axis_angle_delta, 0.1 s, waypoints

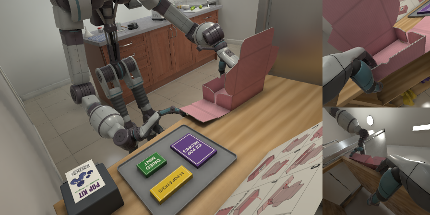R 603 -106 819, 72 63 -30, 3 40 92, 100, tips 21 -2 153, 30 118 155, 6 118 154. L 643 227 900, 9 -1 -100, -99 10 -9, 56, tips 22 -20 153, 30 -96 155, 6 -97 155. Base. Camera 1120 -558 1363, -68 49 -54, 65 75 -14

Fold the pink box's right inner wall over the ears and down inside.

right position: 0.4 0.3 5.4; rotation: -0.86 0.32 0.39 5.2; gripper: 6.3; thumb: 0.1 2.6 0.1; index: -0.1 -1.8 0.1; middle: 0.0 -1.1 0.0
left position: 0.0 0.1 -0.6; rotation: 0.16 0.99 0.02 1.2; gripper: 5.5; thumb: 0.0 0.0 0.0; index: 0.0 -0.1 0.0; middle: 0.0 0.2 0.0
base: 0.0 0.1 0.0
